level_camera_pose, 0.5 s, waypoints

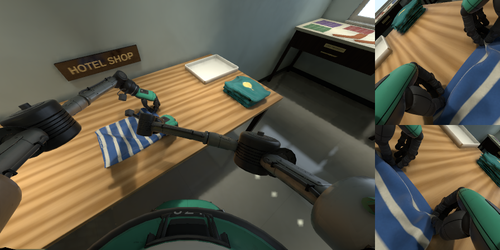R -106 512 350, -6 100 5, 49 -2 87, 0, tips 17 48 120, 20 60 126, 4 58 125, -13 54 122, -28 56 109. L -193 511 487, 4 100 -6, -98 2 -22, 2, tips 16 -39 124, 21 -56 125, 4 -56 125, -13 -54 122, -28 -56 110. Base. Head 0 48. Camera 1327, 0 80 60, 100 0 0
R474628338494600505549498587000t500500500i500500500m500500500r500500500l500500500 L452628372504600494402502478002t500500500i500500500m500500500r500500500l500500500 B500500500 E500500

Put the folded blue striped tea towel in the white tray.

R474628338494600505549499587000t502519491i500483494m501491496r500499500l500499500 L451621371505600495403503477023t499511500i500491500m500491500r500487500l500488500
